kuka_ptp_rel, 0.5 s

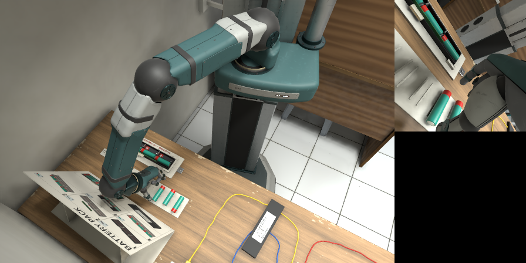R joints 38 79 73 68 155, 394 -257 855, 8 26 -96, -95 31 0, 51, tips 15 2 125, 15 92 125, 7 44 74. Torso joints 838. Base. Camera 756 -7 1832, -54 -14 -83, -22 98 -2

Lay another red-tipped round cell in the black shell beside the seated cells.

PTP_REL {A1 -0.31, A2 3.61, A3 -3.67, A4 -0.15, A5 0.56}
GRIP(50.9)
